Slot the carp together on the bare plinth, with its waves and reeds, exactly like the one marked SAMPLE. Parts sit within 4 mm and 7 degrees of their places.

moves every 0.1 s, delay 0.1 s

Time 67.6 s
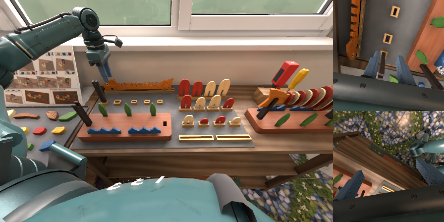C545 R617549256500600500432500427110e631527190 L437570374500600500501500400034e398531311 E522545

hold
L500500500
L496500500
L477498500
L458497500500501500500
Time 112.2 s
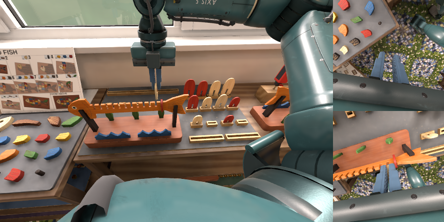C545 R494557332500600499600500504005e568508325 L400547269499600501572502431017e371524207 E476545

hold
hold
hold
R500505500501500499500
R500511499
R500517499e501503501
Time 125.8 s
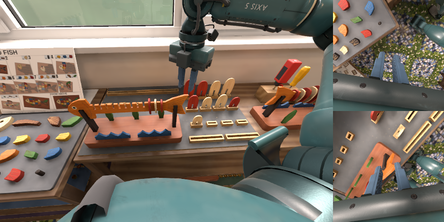C545 R523557333499600500574500433026e595511315 L400547269499600501572502431017e371524207 E476545

R523514501499519500500
R520523501500519500500
R519528502500519499500
R518530501500519499500
R516529501500519500500e514512491
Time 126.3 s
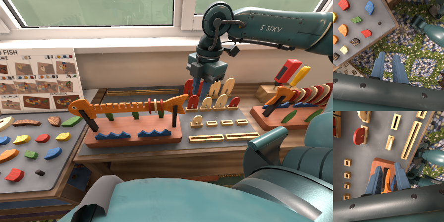C545 R534569334500600499547500412026e604519310 L400547269499600501572502431017e371524207 E476545

R516529501500519500500
R516529501500519500500
R514531501500519500500
R511529501500518500500
R506526500500515500500
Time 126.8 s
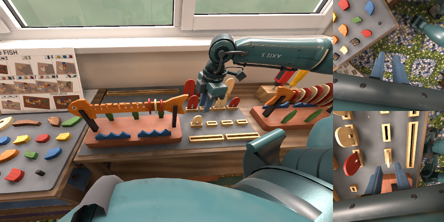C545 R541584334500600499515499401026e610526306 L400547269499600501572502431017e371524207 E476545

R503519500500510500500
R501509500
hold
hold
R499511500500501500500
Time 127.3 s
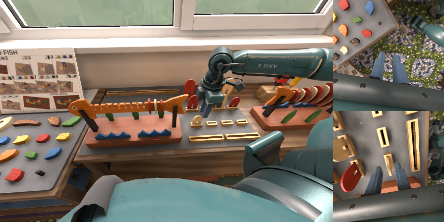C545 R542589334500600499506499400026e611528306 L400547269499600501572502431017e371524207 E476545

R499521501500501500495
R500525501
R500520500
R500512500501500500495
hold
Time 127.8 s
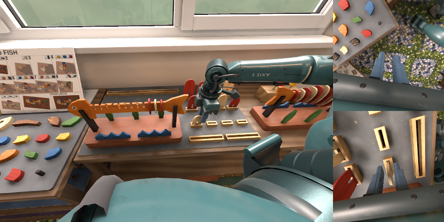C545 R542599335500600500505500400016e610530307 L400547269499600501572502431017e371524207 E476545

hold
R500500500500500500495
hold
R500500500500500500497
hold
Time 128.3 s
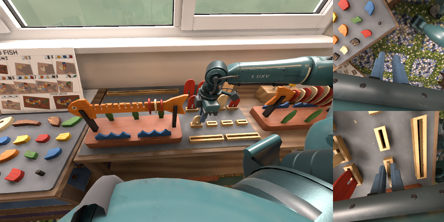C545 R542599335500600500505500400007e610530307 L400547269499600501572502431017e371524207 E476545

R500500500500500500497
hold
R500500500
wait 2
R500489500500500500505
R500476500500498500500e501491497
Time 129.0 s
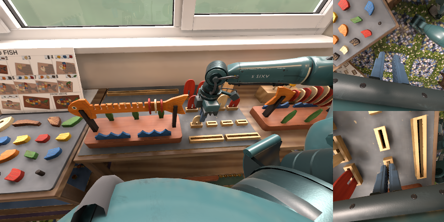C545 R542598335500600500505500400005e610530307 L400547269499600501572502431017e371524207 E476545

R499466500500492500500
R499461500500486500500
R497460500499482500500
R494459500499481500500
R491459500500481500500
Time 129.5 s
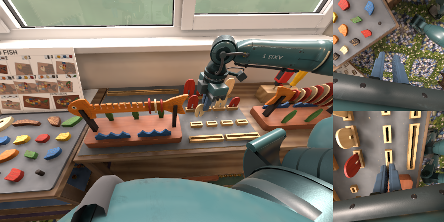C545 R540578335499600499529500404005e609524306 L400547269499600501572502431017e371524207 E476545

R490459499500481500500
R490459499500481500500
R490459500500481499500e488479505
R490460500500482499500
R489462499500482500500
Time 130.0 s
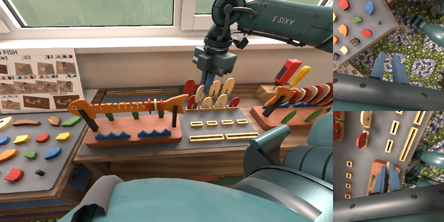C545 R535556334500600500560500420005e604515309 L400547269499600501572502431017e371524207 E476545

R485469499500483500500
R480478499500484500500
R473489498500485500500
R469497498500485500500
R468500498500486500500e475487511
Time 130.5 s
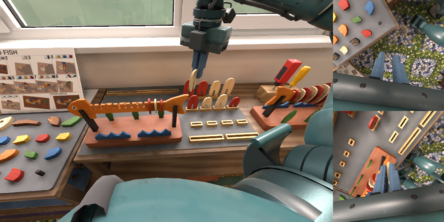C545 R524546334500600500580500440005e594508314 L400547269499600501572502431017e371524207 E476545

R469501498500487500500
R470501498500487501500
R469502498500486501500
R465504498500484500500
R460505498500482500500
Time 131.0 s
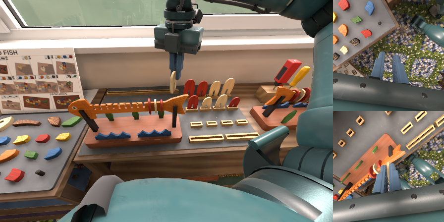C545 R507547333500600499593500463005e579504320 L400547269499600501572502431017e371524207 E476545

R457505498500481500500e461494509
R458505497500481501500
R461506497500482501500
R465509498500483501500
R476513499500485500500
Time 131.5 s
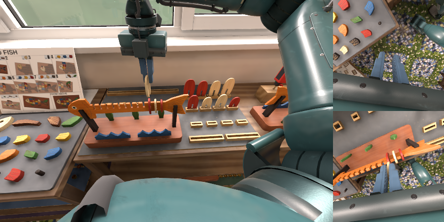C545 R486550332500600499600500495005e560503324 L400547269499600501572502431017e371524207 E476545

R488516499500489500500
R497511500500494501500
R500505500
hold
hold
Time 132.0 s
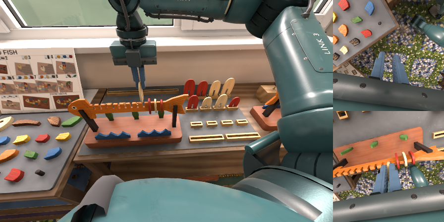C545 R483555332500600499600500506005e557505326 L400547269499600501572502431017e371524207 E476545

R501506500501500499500
R501513499
R501519499
R501522500e502506503
R500522500
R500521500
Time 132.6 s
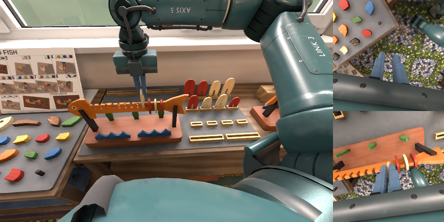C545 R483563332501600500600499506005e557508327 L400547269499600501572502431017e371524207 E476545

R500518500
R500514500
R500508500
hold
hold
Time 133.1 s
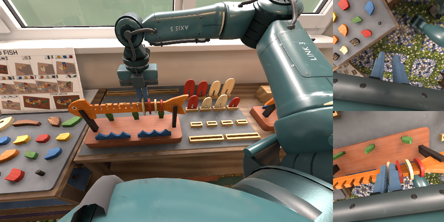C545 R483570332500600500600500506005e557511328 L400547269499600501572502431017e371524207 E476545

R500501500500500500510
R500501500500500500507
hold
hold
R500493500
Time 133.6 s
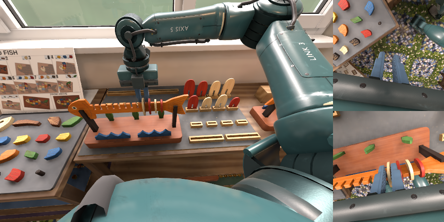C545 R483570332501600500600500506012e557511328 L400547269499600501572502431017e371524207 E476545

R500483500
R504475501500503500514
R511473503500509500500
R524478508500514500500
R538487512500517500500e536495492
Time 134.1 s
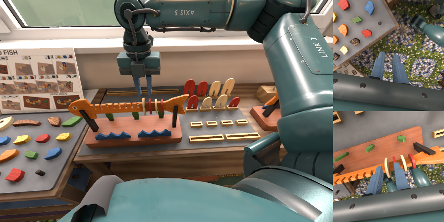C545 R488560333500600500600500495026e562507326 L400547269499600501572502431017e371524207 E476545

R548494514500518500500e544499490
R550496514500517500500
R545497513500516500500
R537498511500515499500
R534502510500515499500
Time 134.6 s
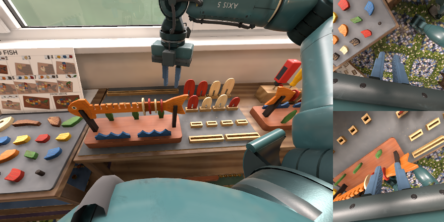C545 R511557339500600500594500465026e583509321 L400547269499600501572502431017e371524207 E476545

R538508512500515499500
R544512513500516500500e534513485
R547514514500517500500
R548513514500518500500
R548514514500518499500
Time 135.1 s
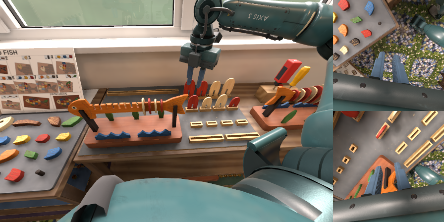C545 R534563346500600500579500439026e600517313 L400547269499600501572502431017e371524207 E476545

R548514514500518500500
R547514514500518500500
R548514514500519499500
R548514514500519499500
R548514514500518500500
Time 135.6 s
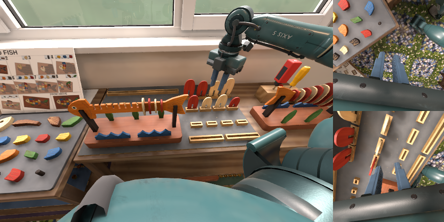C545 R559570353500600500555500416026e613527303 L400547269499600501572502431017e371524207 E476545

R548514514500518500500
R548514515500518499500
R548514514500518499500
R546515514500518500500
R543518513501519500500
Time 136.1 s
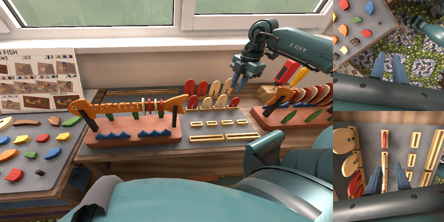C545 R584578360499600499525499403026e619534295 L400547269499600501572502431017e371524207 E476545

R533521510501516499500
R518523505500512499500
R506518502500507500500
R501509500
R500502500501501500500
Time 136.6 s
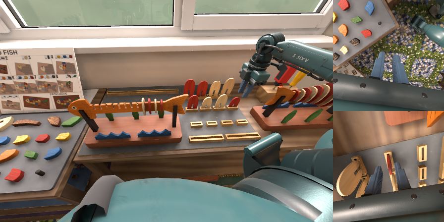C545 R593587362499600499506499400026e620536293 L400547269499600501572502431017e371524207 E476545

hold
hold
R500511500
R500521500500500500495
R500525500
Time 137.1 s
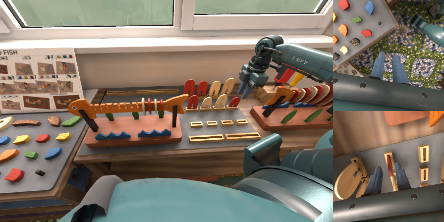C545 R593592362500600500505500400023e621537293 L400547269499600501572502431017e371524207 E476545

R500520500500500500495
R500512500500500500495
hold
hold
R500499500500500500495
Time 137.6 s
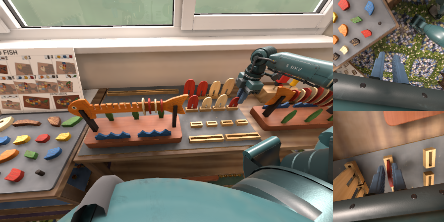C545 R593597362500600500505500400016e620537293 L400547269499600501572502431017e371524207 E476545

hold
R500500500500500500497
hold
R500500500500500500497
hold
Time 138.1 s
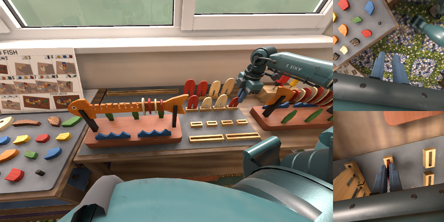C545 R593597362500600500505500400006e620537293 L400547269499600501572502431017e371524207 E476545

hold
hold
R500489500
R500477500500499500505
R497464499500494500500
R495457498500489500500
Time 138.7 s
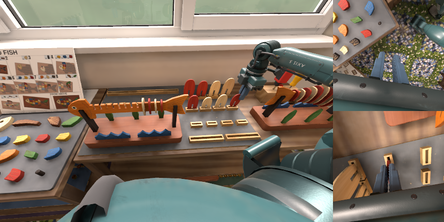C545 R593588362500600500509500400005e620536293 L400547269499600501572502431017e371524207 E476545

R491453498500486500500
R487453497500485500500
R477463494499484500500
R467473490499484500500
R457480488500484500500
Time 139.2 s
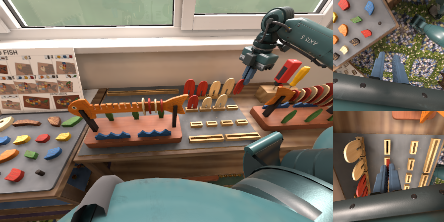C545 R583568359500600500536500407005e618533297 L400547269499600501572502431017e371524207 E476545

R452483487500484500500e488486515
R450484486500483500500e487483515
R450484486500483500500
R449484485500483500500
R449484486499483500500
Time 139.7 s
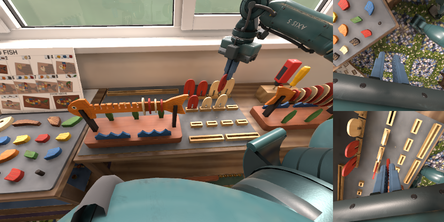C545 R557559353501600500562500421005e611525305 L400547269499600501572502431017e371524207 E476545

R449484486499483501500
R449484486500483501500
R450484486500483501500
R450483486500483500500e469479517
R453485487500484500500e468479515
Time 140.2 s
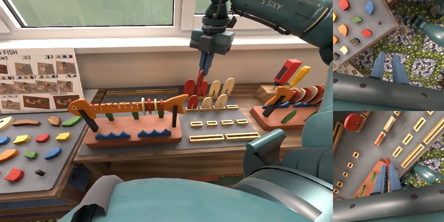C545 R531550346500600500583500444005e596515316 L400547269499600501572502431017e371524207 E476545

R457486488500486500500e469483513
R459490488500486501500e469487512
R460493489500486501500e469488510
R456497488500485500500
R451500486500484500500
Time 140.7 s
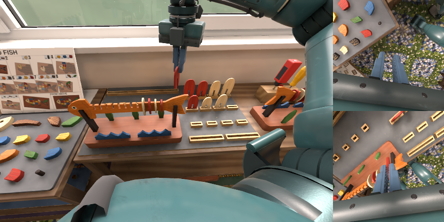C545 R509545340500600500595500468005e579507322 L400547269499600501572502431017e371524207 E476545

R447502485500484500500
R447503485500484501500
R449506485500483501500e455495505
R455510487500484500500
R469515491500487500500
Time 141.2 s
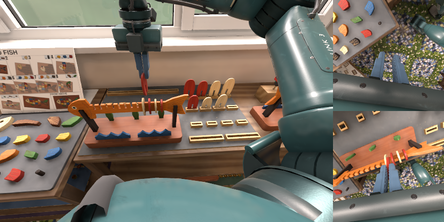C545 R482548332501600500600499497005e555505326 L400547269499600501572502431017e371524207 E476545

R484519496500491501500
R495513499500495501500
hold
hold
R500500500
hold
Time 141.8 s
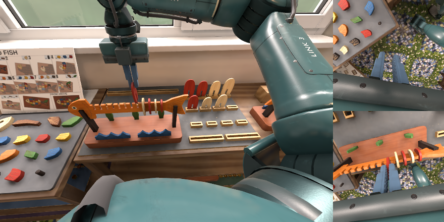C545 R478553331500600500600500506005e551508327 L400547269499600501572502431017e371524207 E476545

R500498500498500500500
R500496500496500500500
R500497500493500499500
R501499499490500499500
hold
R500500500497500500500
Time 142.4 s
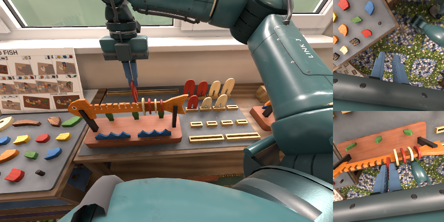C545 R478552331501599489600500506005e551510328 L400547269499600501572502431017e371524207 E476545

hold
hold
R500505499
R500509499
R500511499499500500500
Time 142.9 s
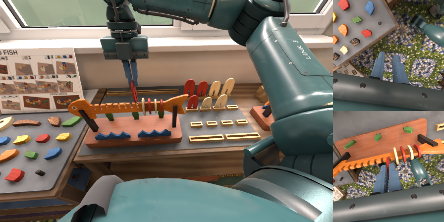C545 R478553331501599488600500506005e550510328 L400547269499600501572502431017e371524207 E476545

R500511500
R500510500
R500508500
R500508500
R500508500
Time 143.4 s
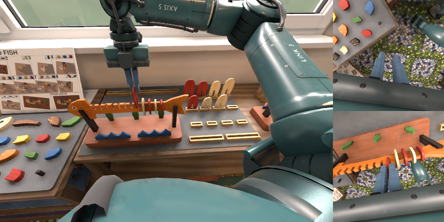C545 R478558331501599487600500506005e551513329 L400547269499600501572502431017e371524207 E476545

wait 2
R500500500
hold
R500501500
R500505500
R500510500
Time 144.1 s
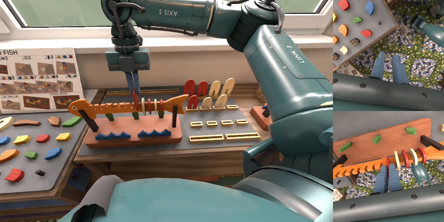C545 R478560331501599487600500506005e551514329 L400547269499600501572502431017e371524207 E476545

R501514500
R501515500e501503501
R500514500
R500511500
R500507500
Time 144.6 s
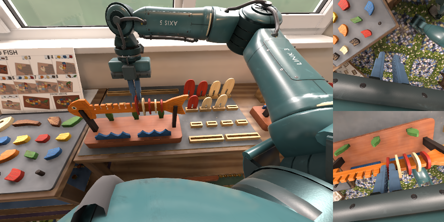C545 R478567331501599487600500506005e552516330 L400547269499600501572502431017e371524207 E476545

hold
hold
R500501500500500500510
R500501500500500500507
hold
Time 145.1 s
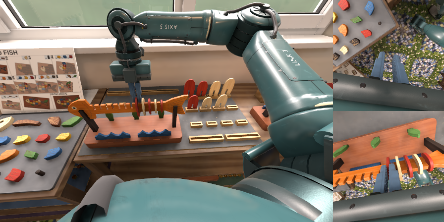C545 R478568331501599487600500506010e552517330 L400547269499600501572502431017e371524207 E476545

hold
R500493500
R500482500
R501476501501501500514
R504477502501503500500
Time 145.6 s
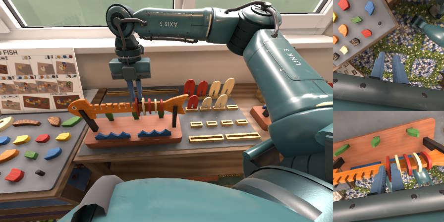C545 R478563331501599487600500506012e552514329 L400547269499600501572502431017e371524207 E476545

R511483505500507499500
R521492508500512499500
R526499510501515499500
R525502509501516499500
R525504510501516499500
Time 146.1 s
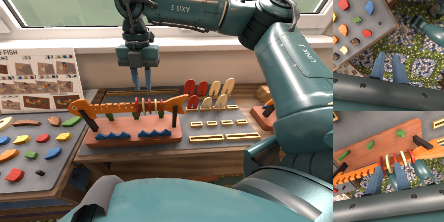C545 R487558334500599489599499488026e561513328 L400547269499600501572502431017e371524207 E476545

R530507512501516499500e529500495
R534509513501517499500
R534510513501518499500
R533511513501519499500
R534513513501519498500
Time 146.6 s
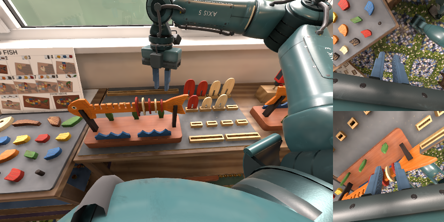C545 R503562340498600491591498458026e577515325 L400547269499600501572502431017e371524207 E476545

R534513513501519498500
R534513513501519498500
R533514513502519499500
R533514513502519499500
R533513513501518499500
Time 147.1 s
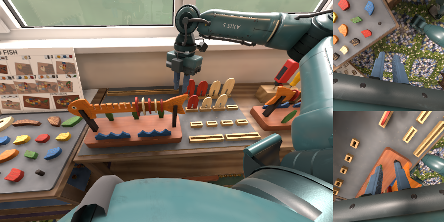C545 R521569347497600494571497429026e592520320 L400547269499600501572502431017e371524207 E476545

R533513513501518499500e522506487
R534513513501519499500
R534513513502519498500
R534514513501519498500
R534514513501519499500
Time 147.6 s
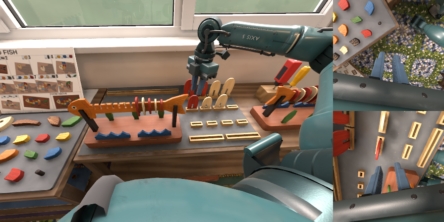C545 R538576353498600497543498410026e602525314 L400547269499600501572502431017e371524207 E476545

R534514513501519499500
R534514512501519498500
R530513511502517498500
R525514510502514499500
R517511507501510500500
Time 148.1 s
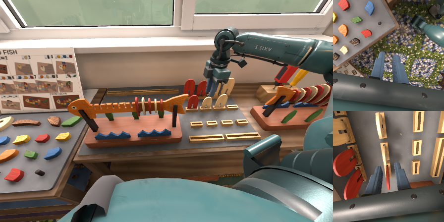C545 R555583359500600499511499401026e609530308 L400547269499600501572502431017e371524207 E476545

R508505503
R502501501
R500500500
hold
R500505500
R499515500
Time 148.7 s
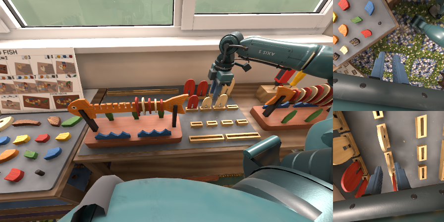C545 R558586360499600500505500400026e610530307 L400547269499600501572502431017e371524207 E476545

R500522500499500500495
R500522500
R500516500500500500495e499499501
R500508500
hold
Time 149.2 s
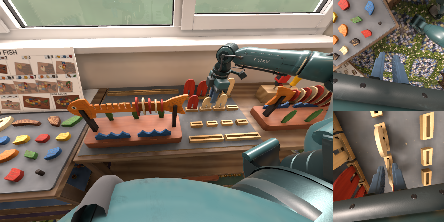C545 R558595360500600499505499400017e610531307 L400547269499600501572502431017e371524207 E476545

hold
R500500500500500500495
hold
R500500500500500500497
hold
